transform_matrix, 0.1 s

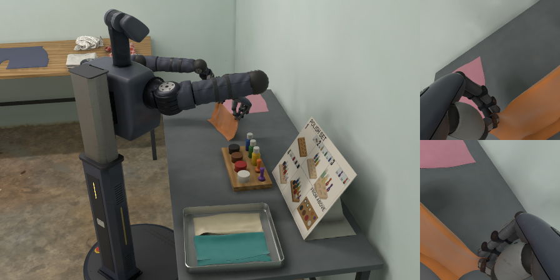R 538 -220 116, -11 5 -99, 94 -31 -12, 0, tips 17 34 124, 24 46 124, 6 43 124, -10 43 56, -22 42 51. L 625 -43 115, -2 1 -100, -83 56 2, 0, tips 15 -41 122, 23 -53 124, 6 -53 124, -10 -43 56, -22 -42 51. Base. Camera -996 -1266 1070, 68 54 -50, 62 -79 -1
right matrix: 0.312 0.944 -0.107 0.538 0.950 -0.308 0.053 -0.220 0.017 -0.119 -0.993 0.116; gripper: 0.000; thumb: 0.017 0.034 0.124; index: 0.024 0.046 0.124; middle: 0.006 0.043 0.124; ring: -0.010 0.043 0.056; little: -0.022 0.042 0.051
left matrix: -0.564 -0.826 -0.019 0.625 -0.826 0.564 0.008 -0.043 0.004 0.020 -1.000 0.115; gripper: 0.000; thumb: 0.015 -0.041 0.122; index: 0.023 -0.053 0.124; middle: 0.006 -0.053 0.124; ring: -0.010 -0.043 0.056; little: -0.022 -0.042 0.051
base: 0.000 0.000 0.000

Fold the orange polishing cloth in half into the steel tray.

right matrix: 0.309 0.946 -0.094 0.534 0.951 -0.306 0.043 -0.216 0.012 -0.102 -0.995 0.130; thumb: 0.017 0.051 0.117; index: 0.021 0.038 0.121; middle: 0.005 0.038 0.120; little: -0.022 0.041 0.051
left matrix: -0.559 -0.829 -0.019 0.620 -0.829 0.559 0.008 -0.039 0.004 0.020 -1.000 0.130; thumb: 0.017 -0.055 0.117; index: 0.021 -0.046 0.121; middle: 0.005 -0.047 0.121; ring: -0.011 -0.042 0.056; little: -0.021 -0.042 0.052
